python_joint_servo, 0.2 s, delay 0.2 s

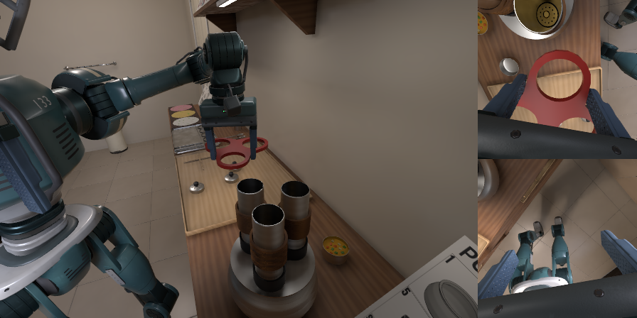R joints 129 47 -96 109 -57 103 -116, 369 -188 1244, 0 0 -100, 0 -100 0, 110. L joints 103 45 -88 103 102 -100 -19, 445 195 1133, -1 1 -100, -98 -22 1, 79. Torso joints 460. Base. Camera 613 -223 1364, -31 82 -48, 95 31 -8
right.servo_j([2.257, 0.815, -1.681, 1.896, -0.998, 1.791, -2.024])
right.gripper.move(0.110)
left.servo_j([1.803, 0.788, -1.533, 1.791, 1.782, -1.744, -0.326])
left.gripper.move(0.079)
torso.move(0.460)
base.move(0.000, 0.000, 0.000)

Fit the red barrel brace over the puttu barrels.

right.servo_j([2.256, 0.817, -1.681, 1.897, -0.998, 1.790, -2.023])
left.servo_j([1.785, 0.462, -1.535, 1.431, 1.740, -1.735, -0.438])
left.gripper.move(0.069)
